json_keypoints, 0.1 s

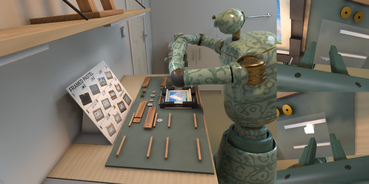R 425 -249 85, 2 12 -99, 3 -99 -12, 30. L 423 -82 83, -1 -10 -100, 0 -100 10, 30. Base. Camera 414 1149 531, 22 -89 -40, -98 -19 -10
{"right": {"points": [422.4, -263.9, 204.1, 424.0, -224.4, 88.1, 425.3, -273.7, 82.0]}, "left": {"points": [423.7, -70.3, 202.1, 422.6, -106.8, 85.1, 422.5, -57.3, 80.2]}, "base": [0.0, 0.0, 0.000]}

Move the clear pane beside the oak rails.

{"right": {"points": [405.9, -261.3, 175.6, 408.4, -222.4, 59.4, 409.3, -272.3, 53.6]}, "left": {"points": [407.8, -72.3, 174.5, 406.9, -108.8, 57.5, 406.4, -59.3, 52.7]}, "base": [0.0, 0.2, 0.000]}
